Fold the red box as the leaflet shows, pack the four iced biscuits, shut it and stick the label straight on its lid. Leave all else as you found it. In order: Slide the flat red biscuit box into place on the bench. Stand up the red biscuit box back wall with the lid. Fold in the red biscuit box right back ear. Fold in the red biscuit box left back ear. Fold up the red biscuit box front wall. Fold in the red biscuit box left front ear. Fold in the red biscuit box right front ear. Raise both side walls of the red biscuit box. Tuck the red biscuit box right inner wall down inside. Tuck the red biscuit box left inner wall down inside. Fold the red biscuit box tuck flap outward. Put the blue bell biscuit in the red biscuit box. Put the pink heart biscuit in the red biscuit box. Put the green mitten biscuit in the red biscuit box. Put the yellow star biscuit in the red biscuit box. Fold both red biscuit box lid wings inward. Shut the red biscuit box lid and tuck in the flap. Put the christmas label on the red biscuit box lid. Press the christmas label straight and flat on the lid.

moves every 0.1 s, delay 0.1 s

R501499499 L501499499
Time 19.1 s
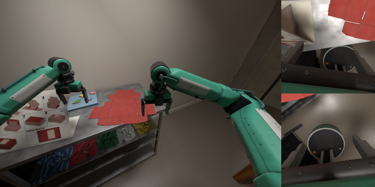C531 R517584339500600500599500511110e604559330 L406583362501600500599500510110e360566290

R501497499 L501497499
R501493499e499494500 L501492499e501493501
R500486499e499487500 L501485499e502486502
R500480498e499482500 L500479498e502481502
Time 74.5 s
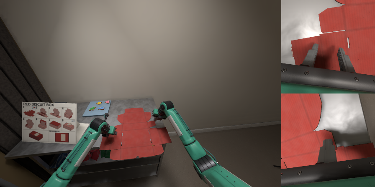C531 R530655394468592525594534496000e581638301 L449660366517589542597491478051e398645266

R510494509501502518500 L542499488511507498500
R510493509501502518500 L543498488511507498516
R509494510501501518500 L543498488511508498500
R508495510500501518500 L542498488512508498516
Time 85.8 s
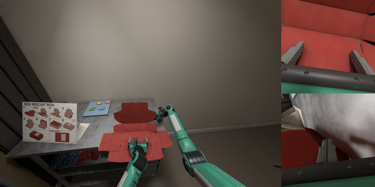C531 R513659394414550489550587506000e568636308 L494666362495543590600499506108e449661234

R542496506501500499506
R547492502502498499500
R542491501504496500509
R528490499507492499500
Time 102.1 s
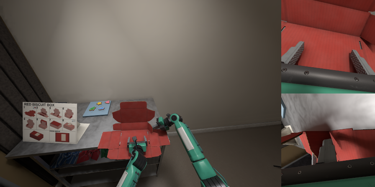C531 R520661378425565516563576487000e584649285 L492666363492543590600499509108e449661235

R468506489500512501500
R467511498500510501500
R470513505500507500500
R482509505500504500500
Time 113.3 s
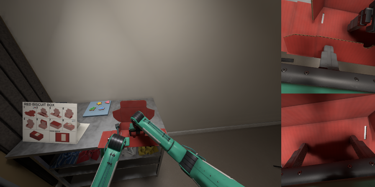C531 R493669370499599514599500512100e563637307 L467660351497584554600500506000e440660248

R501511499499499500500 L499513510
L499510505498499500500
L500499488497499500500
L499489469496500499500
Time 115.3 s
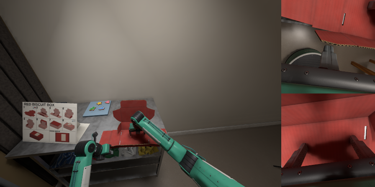C531 R493669370499599514599500512100e563637307 L451665334539586533590457505000e438662234

L493495529
L503492529499501499500
L514492527497502498500
L522495523495503496500
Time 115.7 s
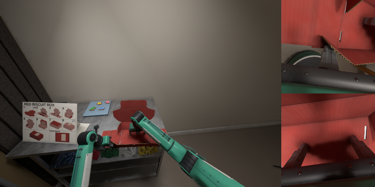C531 R493669370499599514599500512100e564637307 L449663345540586531590457503000e435660247

L526500517493503494500
L528505511493504493500
L528510499493504493500
L526512490494503492500e507501495
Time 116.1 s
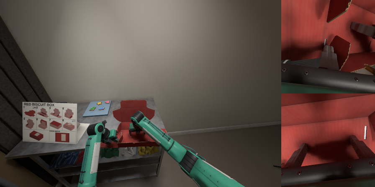C531 R493669370499599514599500512100e563637307 L460663352549585520587450502000e439657258

L516509491497502495500e500502494
L505502499e496500500
L503491514502499505500e491496514
L504482528504497510500
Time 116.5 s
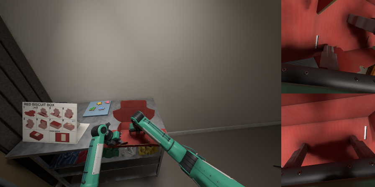C531 R493669370499599514599500512100e563637307 L467665351554583514583445503000e440657257

L502476533505497512500
R502507498501499501500 L498475530504498510500
R502489496506502502500 L497484518502498506500
R504468493511505505483
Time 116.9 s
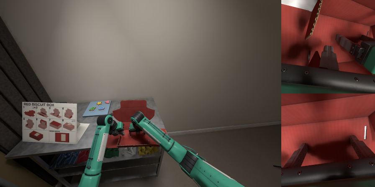C531 R493669369499599515599500511100e564637306 L467656363540589521591458503000e438652269

R509454489514506507500 L501497498501500500500
R515455484515506507460
R523463480514504508461
R530471477513502509460 L500501500500500501525
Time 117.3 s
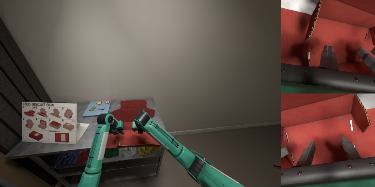C531 R498651364491593536600508503051e572640302 L467655363539589522591459503000e438651271

R533477473511502509468 L504504500499500506500
R533482469509502509477 L508507500498500511540
R531491464506501509500e543506463 L510508500498501513540
R528500460503500509500 L510508501498501514540
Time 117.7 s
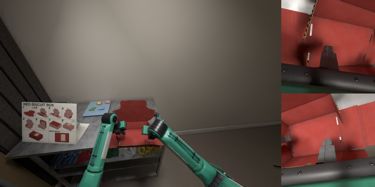C531 R512642352480584550598521503000e589644289 L470657364529594519595469504000e438651272

R524508457499500509500 L510508501497500514540
R521515458496499509500 L509509500497500514540
R516527468493497508500 L509513500498501513540
R509539481490496507500 L508518500498501512532
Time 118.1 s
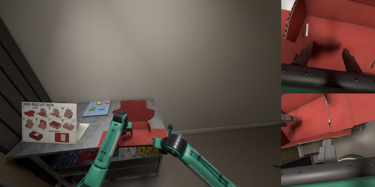C531 R522647334468582548594535503000e607646268 L474661365509598515600491504079e439648277

R502546495487495505500 L505523500498500508500
R498544505487495504500 L501523500
R497527506492497502500 L499515500
hold
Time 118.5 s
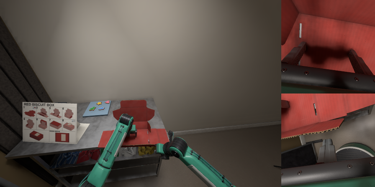C531 R523666334459586530591542503000e613645260 L476668366500599514600499503099e441647279

R499501501 L498513499
R499500501500500500500 L498513499500500501500
hold
hold
hold
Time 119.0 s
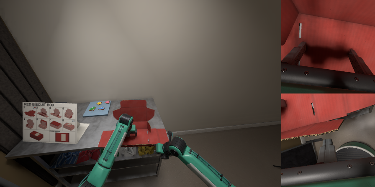C531 R523666334459586530591542503000e612645260 L476668366501599514600499503099e441647279

hold
R500498500
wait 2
R499500501
hold
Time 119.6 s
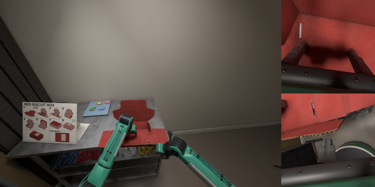C531 R523666334459586530591542503000e612645261 L476668366501599514600499503099e441647279

R501498507
R506494520
R506491529
R500489530499500500500
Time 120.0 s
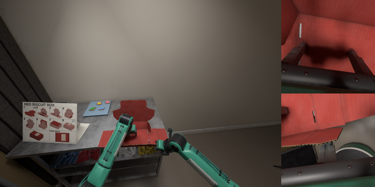C531 R525665338459586530591542503000e612644264 L476668366501599514600499503099e441647279

R490489529498499501500
R480491526496498503500
R473495520494497505500
R471501514493496506500
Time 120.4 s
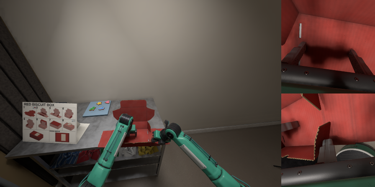C531 R520661352456586524589545503000e606644276 L476668366501599514600499503099e441647279

R471507505493496507500
R471512492493496508500
R477512488495496507500
R489506493
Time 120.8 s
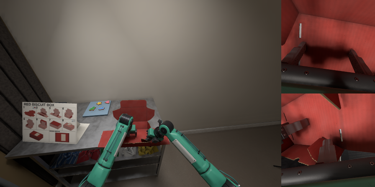C531 R508664352446583512584555503000e597646281 L476668366501599514600499503099e441647279

R495494507500501498500
R495480525503502492500
R496468533505502489500
R502459530505503488500
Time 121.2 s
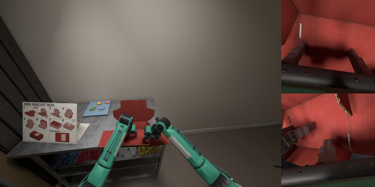C531 R505661356449585513586551503000e592645286 L476668366501599514600499503099e441647279

R515458520505503487500
R530461510504501487500
R541477506503501486500
R546500508503501485500
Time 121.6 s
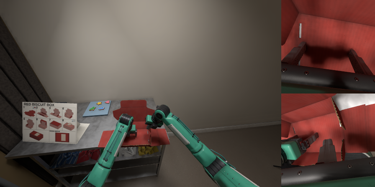C531 R514642365468592522595532503000e592636300 L476668366501599514600499503099e441647279

R546519510503501486500
R541529511503501487500
R531534510502500490500
R518536506501500493500
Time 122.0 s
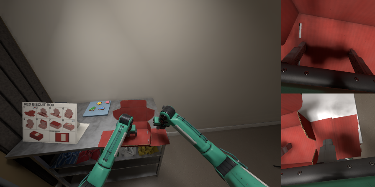C531 R533651370488596526599511503000e603631299 L476668366501599514600499503099e441647279

R509535503
R502531501
R499525500
R499518500
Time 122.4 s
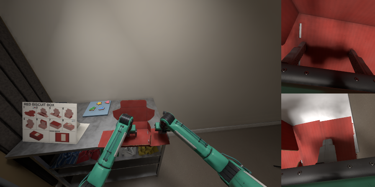C531 R537666371492596526600507503000e605634294 L476668366501599514600499503099e441647279

R499511500
R499505500
hold
hold
R499505502500498500500 L498512496499497501500
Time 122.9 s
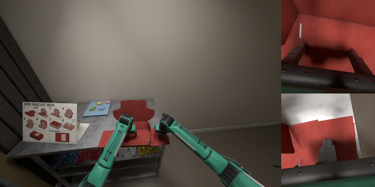C531 R537669371492596527600507503000e605635293 L476668366501599514600499503099e441647279

R498505505500495500500 L498511492499495501500
R498505507500494500500 L499510489499494501500
R498505507500495499500 L499509488499494501500
R498505505 L499509491499496501500
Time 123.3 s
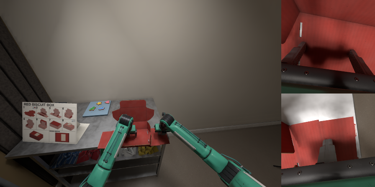C531 R536669372490596526599507509000e605634294 L476668364500599515600499508100e441648277

R499505503501499500500
L499509496
hold
R500501501500500500514 L498505496499500500468
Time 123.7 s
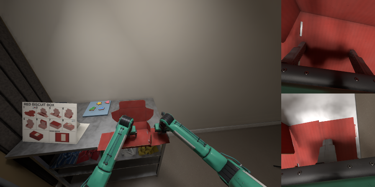C531 R536669373490596526599507512000e605634295 L476668363499599515599499512100e442649276

R501482498500501501509e505493504 L495488496504500495500
R502462494501502504512 L491468496510500490460
R502460485502504509500 L488453495513499487470
R504472478502507514500 L486453492513498486478
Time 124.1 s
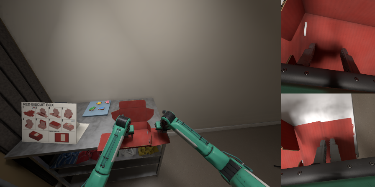C531 R537664371489596526599508511009e607631294 L475664361504598519599493512059e440651271

R505484477501509516500 L483463488511496486500
R505491479501509517504 L478472483508494485500
R504494480502509517500 L474480479506491484500
R504494479502509516500 L473486477505490484500
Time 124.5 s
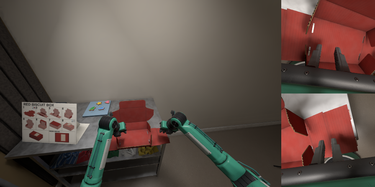C531 R539653362470590531595532499016e615634283 L467645356525589538594468514030e438654264

R505495479501509516500 L474491476504490484500
R505497480501509516503 L474495477504490484500
R505500481502509516500 L474501478504490485500
R506501482502508517500 L475507479503490485500
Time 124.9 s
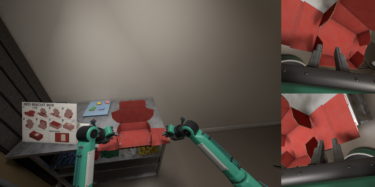C531 R541651354454580538583554487019e622637265 L455641347539578549579444525030e440659250

R506503483502508516500 L476513480503490484500
R506506483502509516503 L476519481504490484500
R506509484502509516500 L476523482504490485500
R506512485502509516500 L476523482504490485500
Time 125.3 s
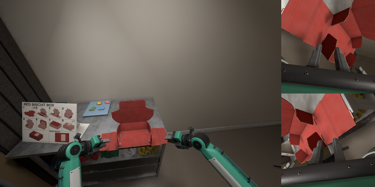C531 R544652347441565547565573479022e624639245 L444646338548564560559426532030e445661232

R506514486502509517500 L476523482504490484500e519497468
R506515488503508517504 L476524482504491484500e516496472
R506516493505506516500 L479523488506492485500e501497471
R506516498507505516500e489503477 L481521494509493486500e495498475
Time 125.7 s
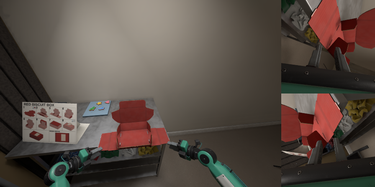C531 R547658341433547557541588475026e620641226 L434656331552548571534413534030e452660218

R506515504509504515500e481510484 L484519501512496487500e500499489
R505514509510502514503e467519490 L489516507514498487500e505500502
R503513513511501514500e453526497 L493514511515499488500e505500510
R500512515512500513500e448528504 L496513514515500490500e504501516
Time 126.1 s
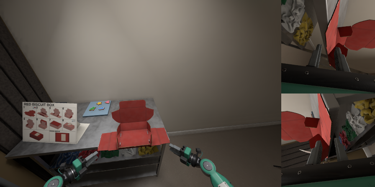C531 R550665343428523565518597485029e611645218 L427665331555523580513403520030e452660213

R494509517511500510500e456523513 L501510518512500492500
R487505519508500507500e468517518 L507507521509500494500
R484502518503500504500e481510518 L511503521e497501513
R484500514501500501504e491505515 L512500518e490502504
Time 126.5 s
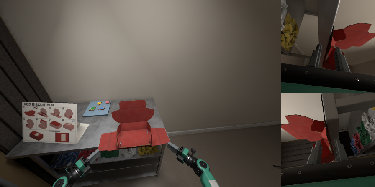C531 R548669351426501567501600500029e593655223 L428670339556501583500400501030e454660221

R489498507 L507499510e493501500
L502499502e497501500
R500499500500500500497
hold
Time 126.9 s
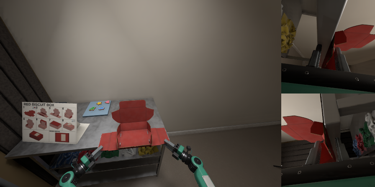C531 R543669355426500567500600501033e590656226 L431670344556500583500400500030e451661221

hold
R499499499
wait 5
R500499498 L500499498
hold
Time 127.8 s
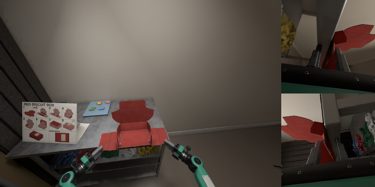C531 R543669355426500567500600501030e590656227 L431670344556500583500400501030e451661221

R500499498
hold
R500499499
R500499499500500499470 L499499499500500501470
R500497499500500493500 L501497499500500507500
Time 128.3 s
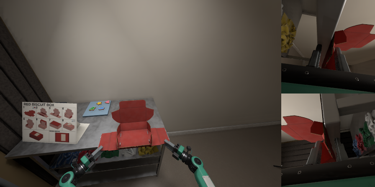C531 R544669354426500567500600501030e590656226 L431670344556500583500400501030e451661221

R500494499501500487500 L503495499499500513500
R500493499502500483500 L503495499498500517500
R499494499502500481500 L503496499498500519500
R498494499502500481500 L503496500498500519500
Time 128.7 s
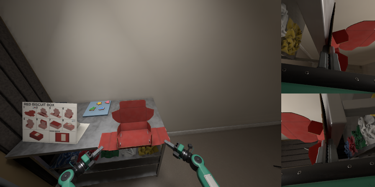C531 R544667355427511568517598502002e598653227 L432667344555510583516401502002e449661219

R497493499501500481500 L503496500498500520500
R497493499501499481500e520490509 L502496499498500520500e498500497
R497493499501499481500e505498506 L502496499498500520500e500499498
R496494498501499481500e494503505 L502497500498500520500
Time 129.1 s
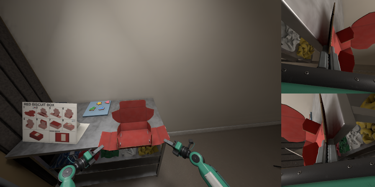C531 R543665355433528569542591504002e610648230 L432665344550525583540409504002e447661217

R494495498501499481500 L503498500498500520500
R494496499501499481500 L504498500498500520500
R493496499501499481500 L504498500498500520500
R493496499500499481500 L504498500498500520500
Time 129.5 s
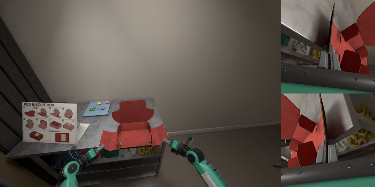C531 R542662354445545570568573507002e606650232 L434662344539543582567426507002e447661216

R493496499500500481500 L504498500498500520500
R493496499501500481500 L503498500498500520500e508500502
R493496499501499481500 L503498500498501519500
R493497499500499481500 L504498500498501520500
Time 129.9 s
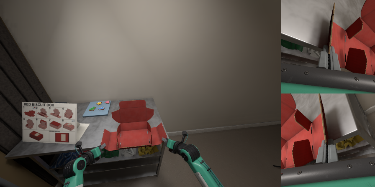C531 R540661354458556571585553508002e600653235 L435661344526553580584446509002e449661217

R493498499500500481500 L504499500499501520500
R493499499501500481500 L504500500499501519500
R493500499500500481500 L504500499499501519500
R493499499500500481500 L504500500498501520500
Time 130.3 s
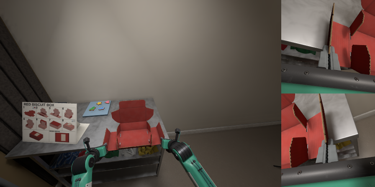C531 R538659354478564573597522510003e595656240 L438659345507562579597476510002e452660217

R493499498500500481500 L504499500498501519500e492501499
R493498499500500481500 L504499500499501519500e488502499
R493498499501500481500 L504498499499501519500e497501499
R495500498501500481500 L505499499499501519500
